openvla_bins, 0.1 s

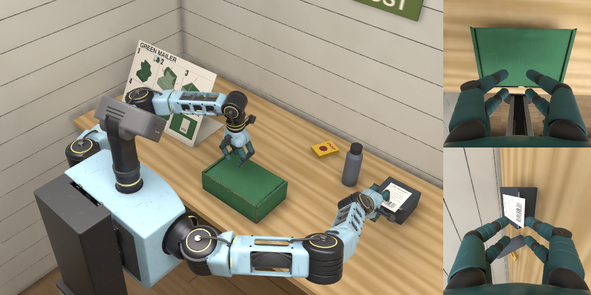R 488 170 1593, 56 3 83, -37 90 22, 24, tips 19 -20 131, 19 20 131, -19 20 131, -19 -20 131. L 53 32 1683, 6 72 69, 74 43 -52, 27, tips 19 22 131, 19 -22 131, -19 -22 131, -19 22 131. Base. Camera 1290, 0 -76 -65

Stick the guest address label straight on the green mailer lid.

128 128 128 128 129 128 55 128 128 128 128 128 128 128 128 128 128 128 128 128 128 128 128 128 128 62 128 128 128 128 128 128 128 128 128 128 128 128 128 128 128
